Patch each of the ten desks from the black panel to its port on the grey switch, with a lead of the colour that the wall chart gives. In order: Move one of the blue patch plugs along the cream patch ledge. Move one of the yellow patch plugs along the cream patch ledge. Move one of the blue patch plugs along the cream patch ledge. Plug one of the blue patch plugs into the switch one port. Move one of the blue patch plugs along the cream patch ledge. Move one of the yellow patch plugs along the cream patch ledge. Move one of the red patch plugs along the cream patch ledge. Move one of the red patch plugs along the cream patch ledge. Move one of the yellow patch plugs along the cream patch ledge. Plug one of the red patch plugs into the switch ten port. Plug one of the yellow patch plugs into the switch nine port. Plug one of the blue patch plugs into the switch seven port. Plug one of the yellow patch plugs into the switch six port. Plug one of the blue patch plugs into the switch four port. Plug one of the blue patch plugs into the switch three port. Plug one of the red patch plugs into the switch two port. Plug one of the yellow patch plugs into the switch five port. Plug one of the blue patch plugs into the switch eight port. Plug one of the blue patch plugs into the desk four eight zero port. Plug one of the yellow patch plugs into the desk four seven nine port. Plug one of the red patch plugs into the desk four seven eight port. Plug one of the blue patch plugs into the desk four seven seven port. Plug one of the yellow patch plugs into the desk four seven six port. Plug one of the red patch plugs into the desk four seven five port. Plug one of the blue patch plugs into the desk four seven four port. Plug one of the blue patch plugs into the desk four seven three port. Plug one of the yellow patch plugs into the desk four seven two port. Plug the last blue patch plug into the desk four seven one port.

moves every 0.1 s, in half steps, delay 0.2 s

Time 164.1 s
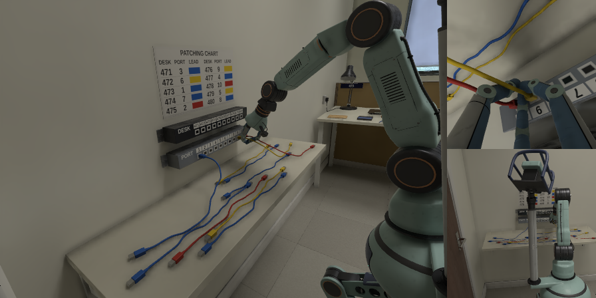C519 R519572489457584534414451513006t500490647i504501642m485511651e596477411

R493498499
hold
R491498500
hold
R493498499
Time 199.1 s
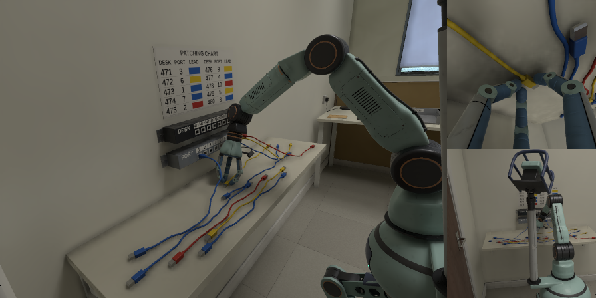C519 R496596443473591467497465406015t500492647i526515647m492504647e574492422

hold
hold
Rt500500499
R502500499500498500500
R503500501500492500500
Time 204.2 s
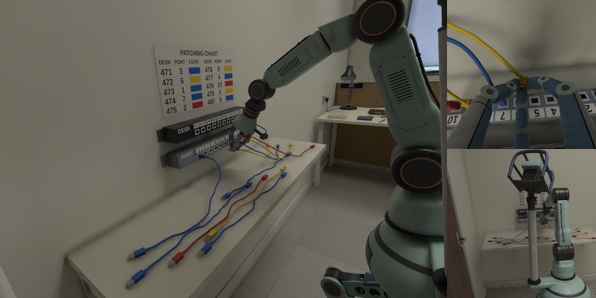C519 R507571466461588528410471466008t500492648i516510644m492506647e596476406

R499490507505536498500m500495498
R497492508505534498500t500500498m501495498
R497496508504528498500t500506496m503498498
R497498503502520499500t500512494m505502499
R501498502502512499500t500517493m507506499
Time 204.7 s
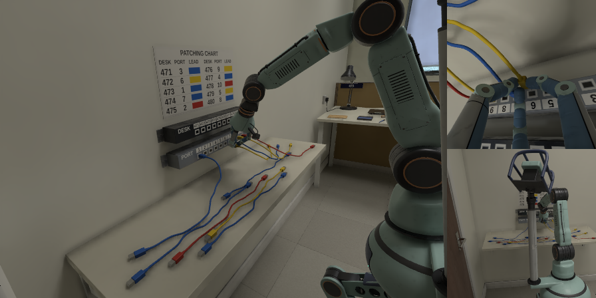C519 R508568469474587543404474496010t500486648i515507643m491501646e593476405

R500498500
hold
hold
Rt500502499m500499500
hold
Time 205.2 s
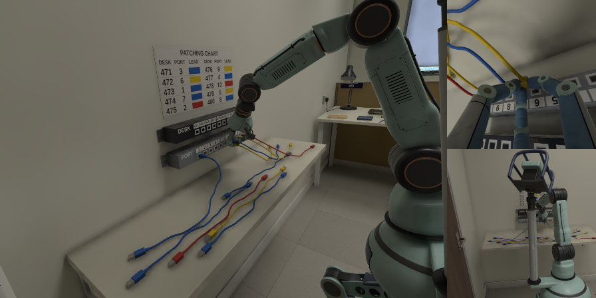C519 R508567469479586546404474505008t500491647i517509643m493504647e592477406

Rt500504498
Rt500508496m502501499
Rt500512494m504503499
Rt500515493m505505499
R498500501500496500500
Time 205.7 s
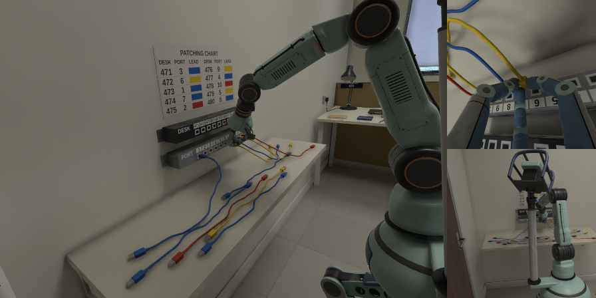C519 R508567469479586546404474505009t500488648i516508643m492502647e592477406

R496500502502494499500
R493500503505490498500
R491502504507484497500
R491502504505484498500
R495500502504488498500
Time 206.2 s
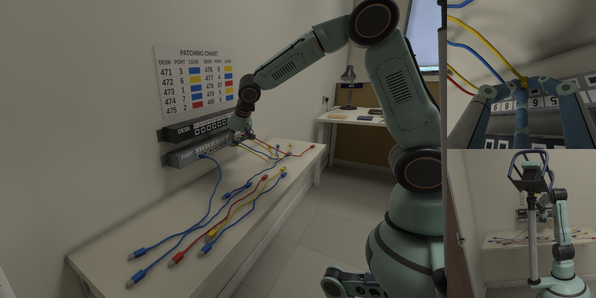C519 R507567470478585547403475500008t500491647i517509643m493505647e592477406

hold
hold
R500500500500504504500
R503500501500506509500
R504500500498508510500
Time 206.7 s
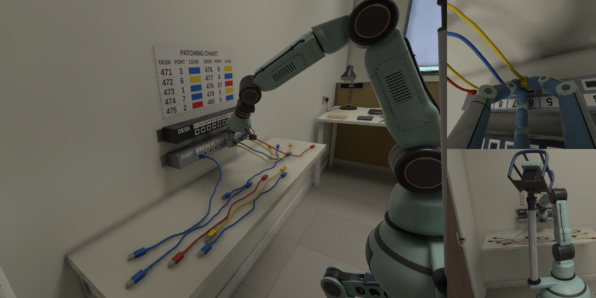C519 R505568470475584548403476491008t500491647i517509643m493505647e592477406

R504500500498508510500
R503500501
hold
hold
hold
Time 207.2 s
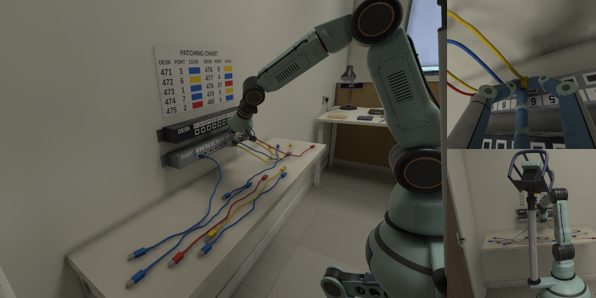C519 R506568471471583548405469497008t500491647i517509643m493505647e593476405

R496500502496500502500
R494500505
R494500507497500499500
R494500505
R493500503
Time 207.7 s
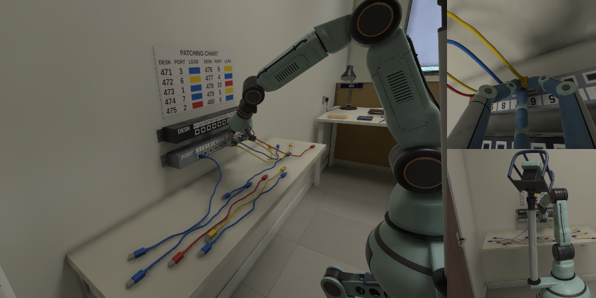C519 R505568471471583547405469497008t500491647i517509643m493505647e592477406

R493500503
R493500503t500501499m501499500
R491500504m501498500
R491500504t500504498
R492500506t500509496m502501500
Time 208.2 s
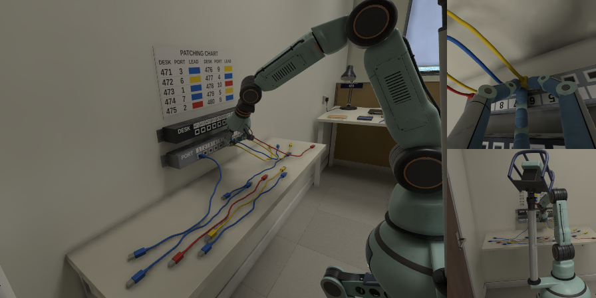C519 R504568472472584546405469497008t500490648i517508643m493504647e591477407

Rt500514493m502504499
R494502505t500518491m502507500
R498502501
R503502497
hold
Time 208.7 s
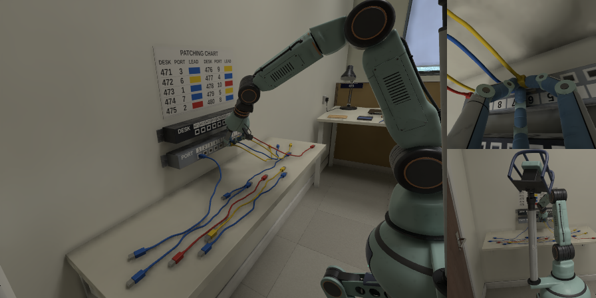C519 R503568473472584546405469497009t500489648i517506643m493503646e590478407

hold
R500500500t500501500m502499500
Rm503498499
Rt500503499i501500499m504497499
Rt500506496i508507499m505498498
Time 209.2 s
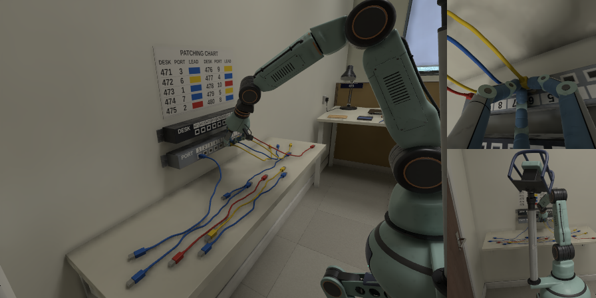C519 R503568472471584546405469497009t500491647i516509643m492505647e591478407

Rt500509495i506507498
Rt500509494i507507497m504499497
Rt500508495i502501500
Rt500502499i498498503m500499499
Rt500499501i494495502m499499500
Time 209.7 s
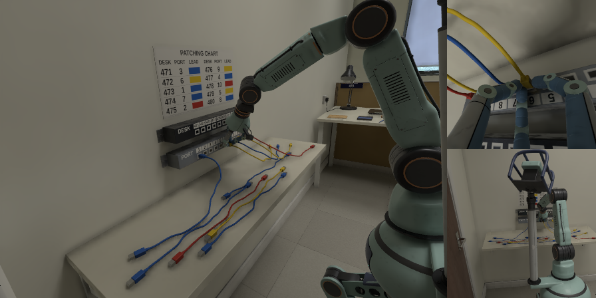C519 R504568472471584546405469497011t500493646i523515641m494504646e591478407

Rt500499502i495496503
Rt500499501i498498503
Ri499499503
Ri498499503
hold
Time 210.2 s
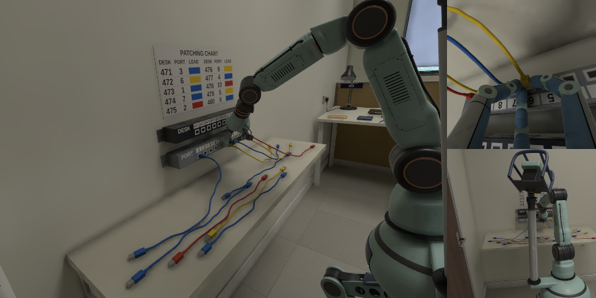C519 R503568472471584546405469497011t500492647i520512646m493504646e591478407

Rt500501499
R502500499i498499499
R507498497498500501500t500502499i498498496
R512498492495502504500i501500497
R519500489493504508500
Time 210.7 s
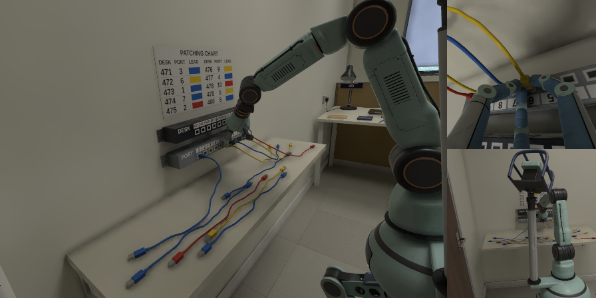C519 R504568472471584546405469497010t500492646i520512648m493504646e591477407

R523504487487506510500
R519508489483504512500t500500501i499499500m500499500
R515514493482502513500i499499501
R507516497480500514500
R502518499482502513500
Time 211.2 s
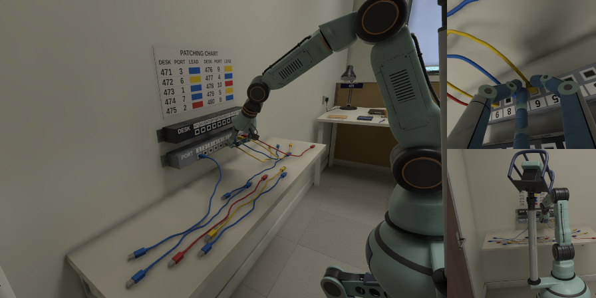C519 R508569469465586538408461504011t500492647i520512646m493505647e596475405

R497518497492506510500t500500499
R495516494500508509500
R496510491502506505500
R495506494503504503500
hold
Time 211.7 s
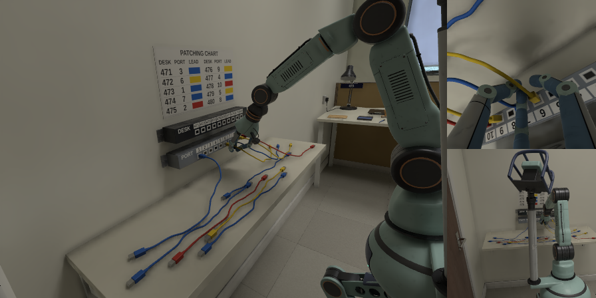C519 R508574468458585532413452513010t500492647i520511647m493504647e596475406

hold
hold
hold
hold
hold
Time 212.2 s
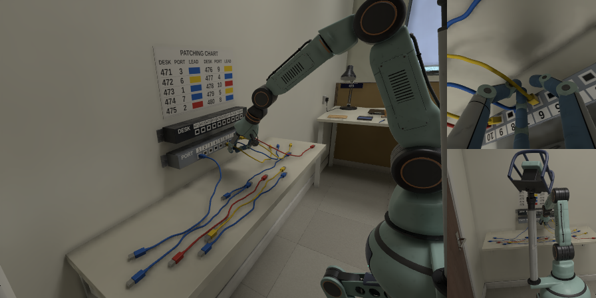C519 R508574467458584533413452513010t500491647i520511647m493504647e596476406

Ri492496501
Ri487493496
Ri485492494
Ri485491492
hold
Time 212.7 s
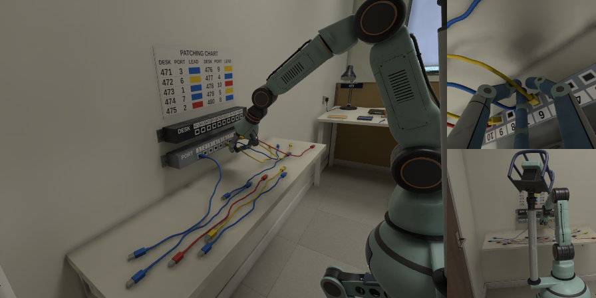C519 R508574467458584533413452513004t500491647i511506645m493504647e596476406

hold
hold
hold
hold
hold
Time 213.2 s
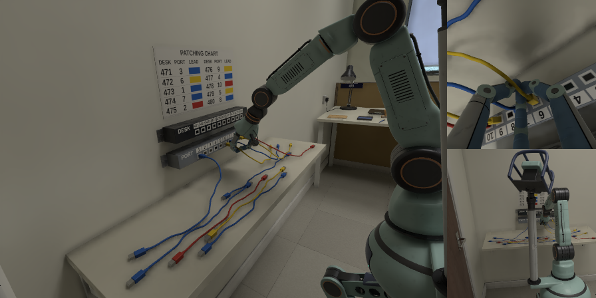C519 R508574467458584533413452513000t500491647i504502642m491504647e596476406

R499496498501502502500
R497492499
R496490500
R496492502i494497496
R496494502m503502500
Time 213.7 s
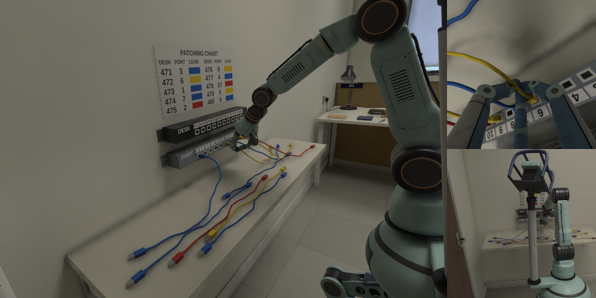C519 R507573467457584534414451513000t500490647i504502642m491503647e596475405

R496496502m504503500
Rm506505499
R496498502m506507499
Rm507508498
Rm506509499
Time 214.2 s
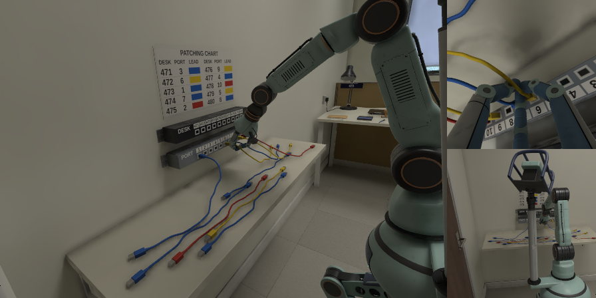C519 R507572467458584534414451513000t500490647i505501642m493502647e597475405

Rm506510499
Rm505511499
Rm504512500
Rm503513500
Rm503513501
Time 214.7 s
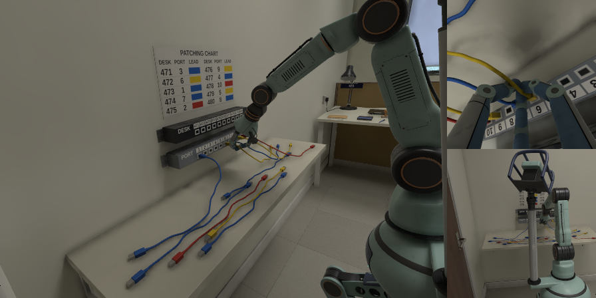C519 R507572467458584534414451514000t500490647i505502642m494504646e597475405

Rm502513502
hold
Rm501513503
hold
R495500502m500513502
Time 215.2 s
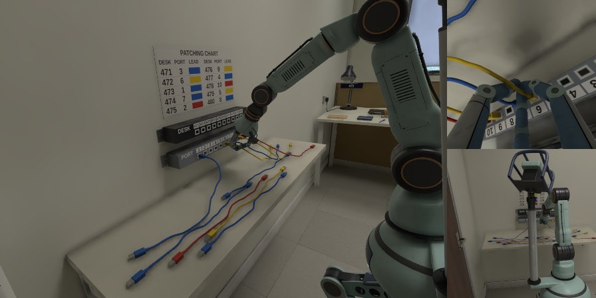C519 R507572467458584534414451514000t500490647i505502642m494504647e597475405

R495502502
R495502504m499512502
R492502506m498512501
R490500507
R490500507m497512501
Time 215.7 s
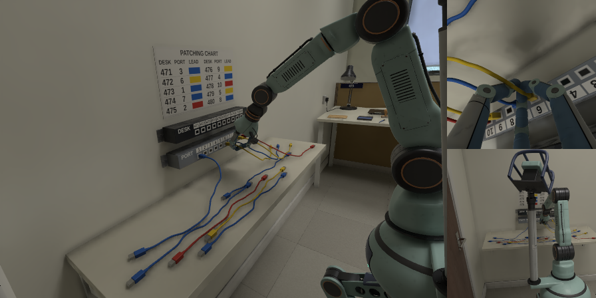C519 R507572467458584534414451514000t500490647i505502642m494504647e597475405

R490500507
Rm496513504
R492500506
R493500508m498513504
R491500509m499513504
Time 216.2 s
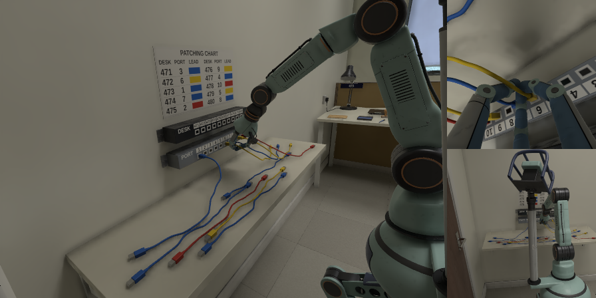C519 R507572468458584534414451514000t500490647i505501642m493503645e596476406

R489500509m500513504
R486502508m499514504
R486502508m497516504
Rm495518504
R488500508m492521505
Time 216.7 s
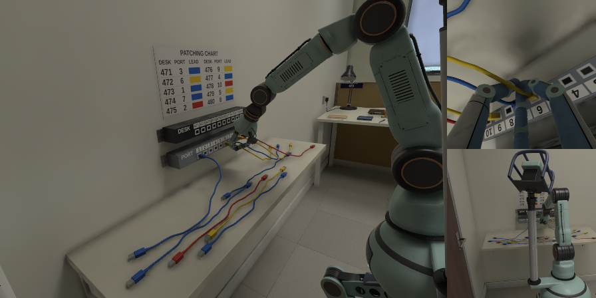C519 R506572469458584534414451514000t500489647i505500642m496502646e596476406

Rm491522505
R487502506
Rm492522504
Rm491522504
hold
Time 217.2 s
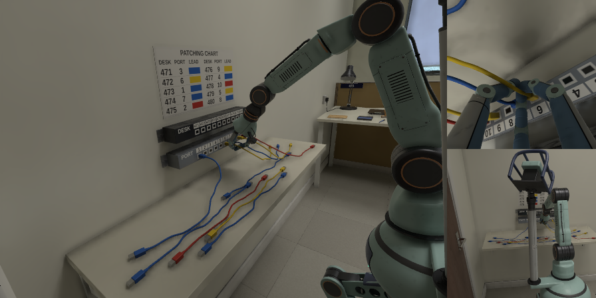C519 R506572469458584534414451514000t500490647i505501642m494503646e595476406

Rm492522505
Rm494521505
Rm496520505
Ri512508504m498519504
Ri510507503m498518504
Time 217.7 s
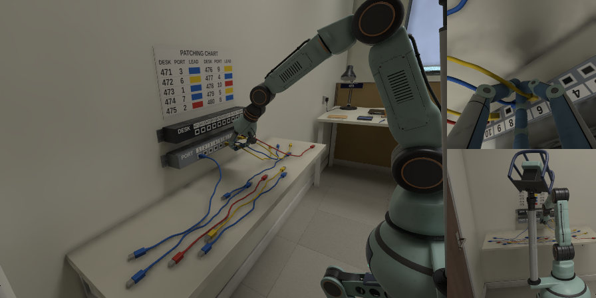C519 R506572469458584534414451514000t500490647i504501642m493504646e595476406

Ri511507503
Ri511507502m497519504
Ri512507502
Rm495520504
Rm494521505
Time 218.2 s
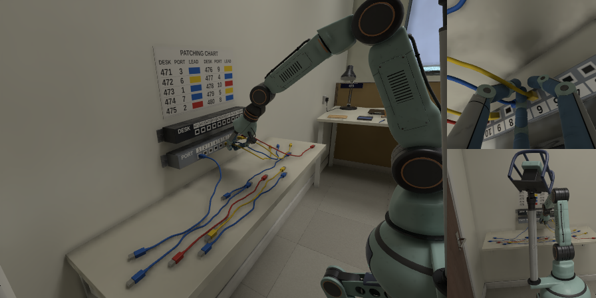C519 R506572469458584534414451514009t500490647i519511646m494503646e595476406

Rm493521505
Ri501501500m493522505
Rm492522504
hold
hold
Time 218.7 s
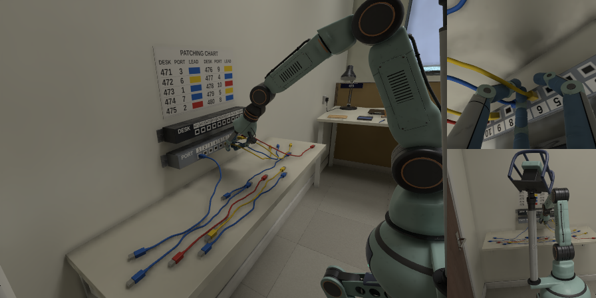C519 R506572469458584534414451514015t500491647i526515647m494503647e595476406

hold
Rm492522505
hold
R495498502
R508496503500500500500
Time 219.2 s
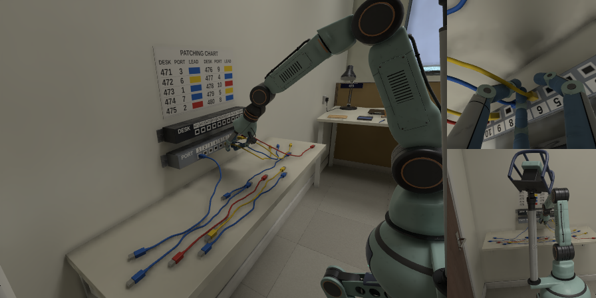C519 R506572469458584534414451514015t500491647i526515647m493504646e595476406

R518484501
R519456498m492516504
R515444493500494500500m494506503
R508462483499482498500m502489499
R502484475499472498500m506484496
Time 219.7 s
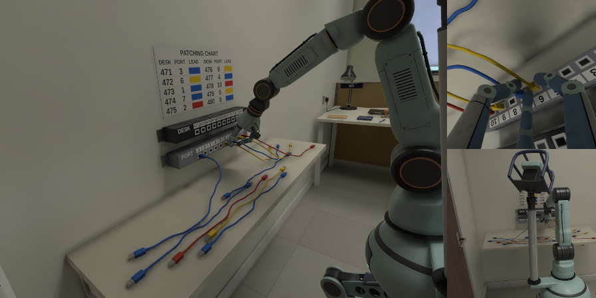C519 R510566469457584534414451513026t500492646i526515647m487522651e599474404

R498496470498466496500m507487496
R497500469498464496500
R497502469498464496500m502497498
R496504467498462496500m501499499
R494504468499462498500
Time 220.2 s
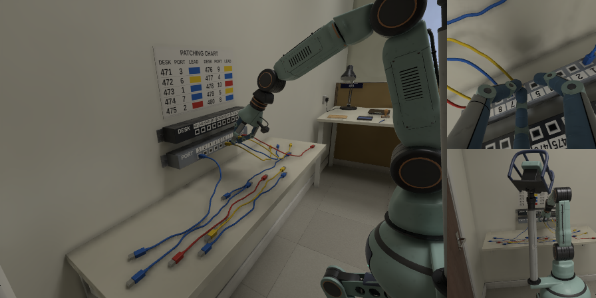C519 R510563461452585521412453489016t500492646i526515647m492505648e603473401

R494506468501462497500
R496506467500462496500
R496506467498464496500
R494508468499464498500
R494510468501462497500
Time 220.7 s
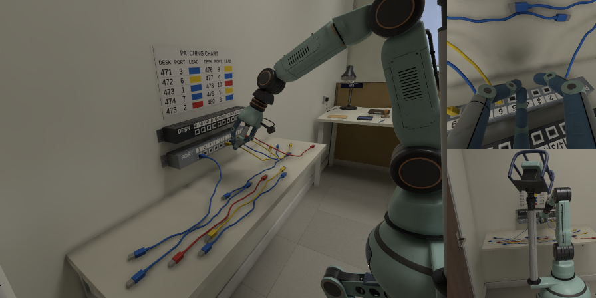C519 R509564451451587503420456459015t500492646i526515647m492505647e603473402

R494510468501462497500
R494508468501464497500
R495508465501464497500
R493510466501464497500
R493510466501462497500
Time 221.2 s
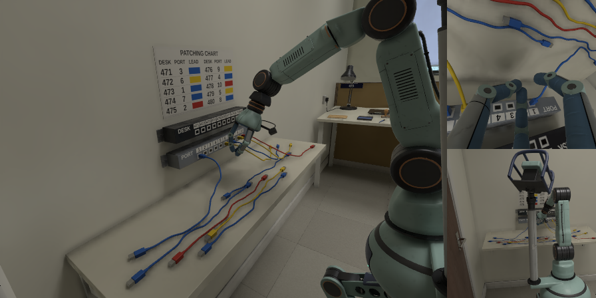C519 R507566442454588488438459433015t500492646i526515647m492505647e600474404

R495512469501464497500
R496516476501464497500
R494522483501464497500
R493530490503462497500
R493536494504464498500
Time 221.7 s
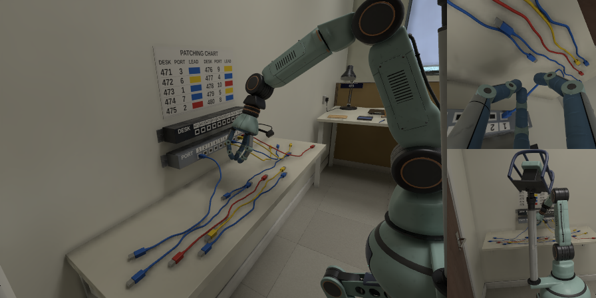C519 R506571433465590473467461414015t500492646i526515647m492505647e594477407

R493540494502470499500
R493542494502478499500
R492540493
R495530494500498500500
R498516496
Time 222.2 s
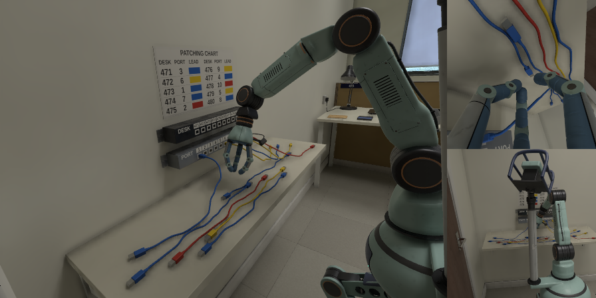C519 R504582431473591468488464408015t500492646i526515647m492505647e586481412

hold
R500500500
hold
R497502499
R493508494
R487516486
R479526479
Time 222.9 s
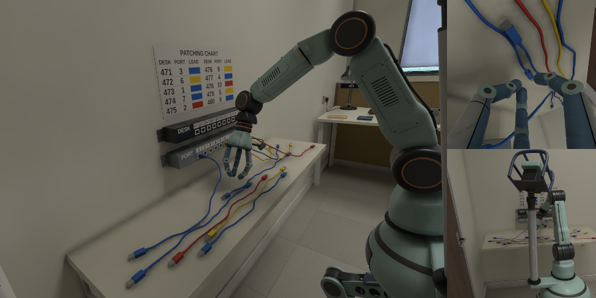C519 R504584430473591468488463408015t500492646i526515647m492505647e584482412

R473532475
R473534475
R477530478
R483526486
R488522492
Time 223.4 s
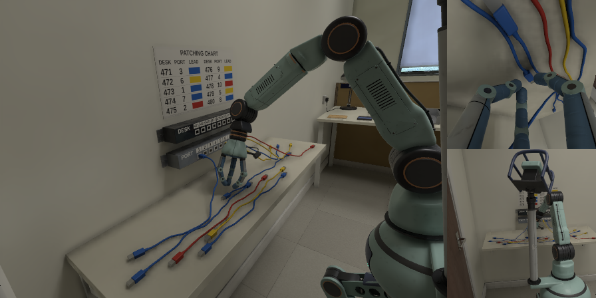C519 R498591425473591468488463408015t500492646i526515647m492505647e579485413

R493516499
R496510502
R499506503
hold
Rt500500501
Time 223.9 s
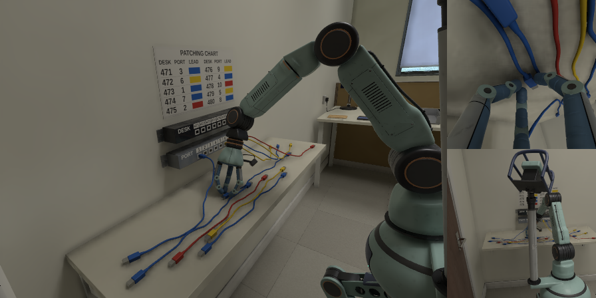C519 R495596423473591468488463408015t500492646i526515647m492505647e575488414

hold
hold
Rt500499501
Rt500498501
Ri491495501
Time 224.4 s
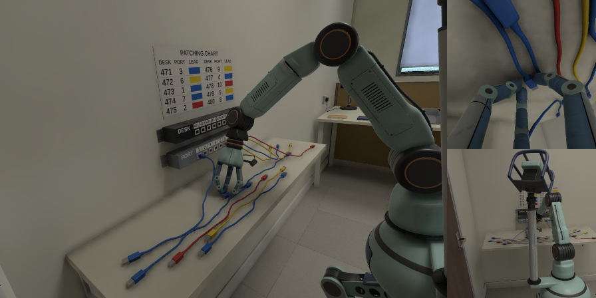C519 R495596423473591468488463408015t500493647i526515647m492505647e575488414

Rt500497500i484491494
Ri483490493
Ri483490491
Ri484490491m503500499
Ri485489490m504501498
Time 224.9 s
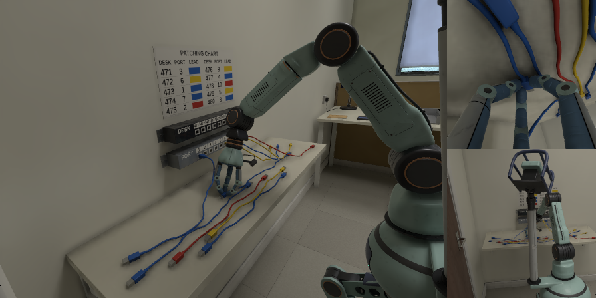C519 R495596423473591468488463408009t500491646i517511645m492503647e575488414

Rt500502500m506503498
Rt500504500i486489491m508504498
Rt500506500m509505498
hold
hold
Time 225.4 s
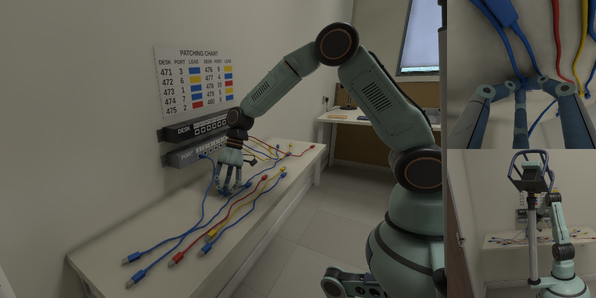C519 R495596423473591468488463408009t500490647i516510644m492503647e576487414

hold
R500500500
R501492502
R506482508
R514470516t500501496m500498499
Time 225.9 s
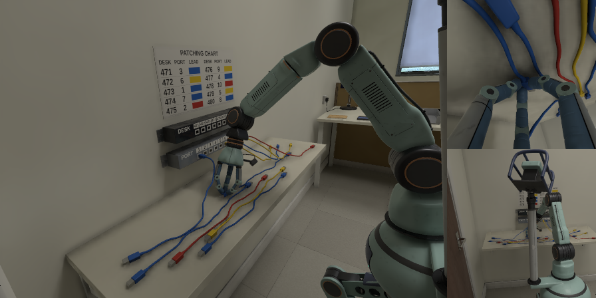C519 R495596423473591468488463408008t500492649i517510645m493505647e576487414

R521462521501502502500t500501495m500497499
R524458524501506502500t500501495m500497498
R522456519501514502500t500507493m502501498
R517460512503524503500t500512494m505506499
R511462506504530505500t500516495m507510500
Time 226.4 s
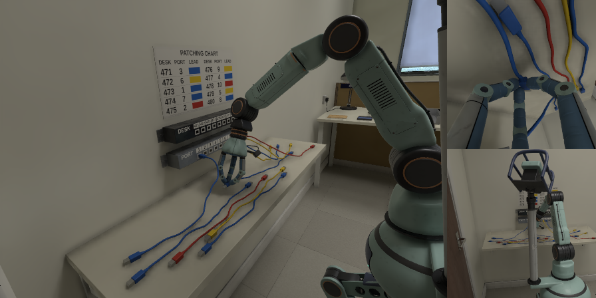C519 R499588428471590469486464408010t500487646i515508644m491500646e582483413

R506464499504534505500
R504466498504536505500
R504464498506536504500
R504466500506536504500
R506470504508536503500
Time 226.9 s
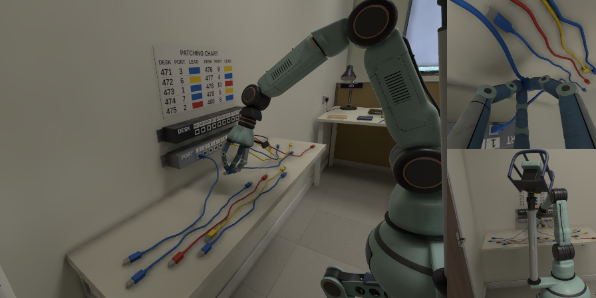C519 R502576430459590484459466415008t500493646i516511644m492506647e595475404

R504472509507534501500
R503474512507536501500
R503478516508536503500
R504482518508536503500
R504486523507536501500
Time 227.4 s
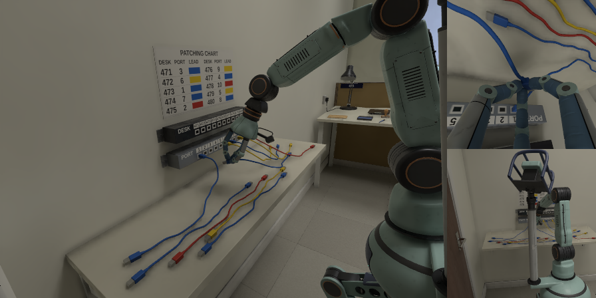C519 R503568432455589505433470432008t500493646i516511644m492506647e603472400

R503490527507536501500
R501490530507536501500
R501490530506536499500
R501492530508538499500
R501492530508538499500
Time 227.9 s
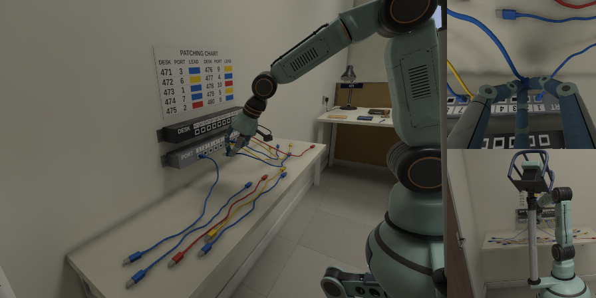C519 R504565439458588523417472452008t500493646i516511644m492506647e604472399

R501490530508538499500
R501492530508536499500
R496496530505532498500
R492502530505528498500
R484514527504518498500
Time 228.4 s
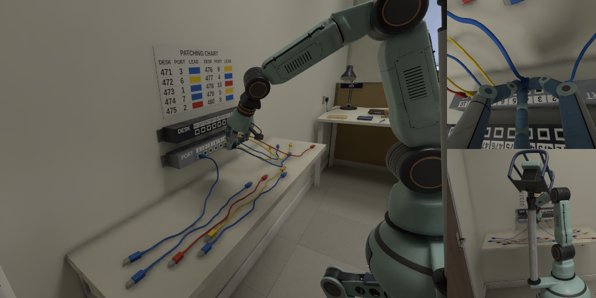C519 R504563448470586542405476482008t500493646i516511644m492506647e599473400

R476524524502510499500
R477524521
R482518515
R490510507
R496502502
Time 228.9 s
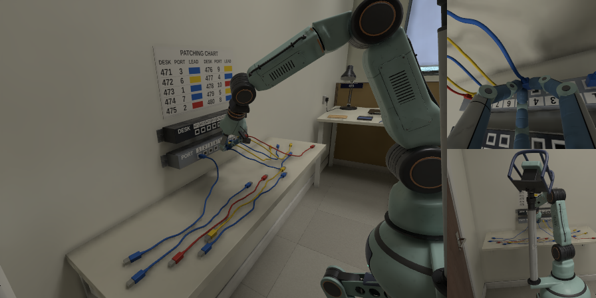C519 R499567456478585547403477496008t500493646i517511644m492506647e588478404

hold
hold
hold
R499500503501496506500
R496502506500494511500
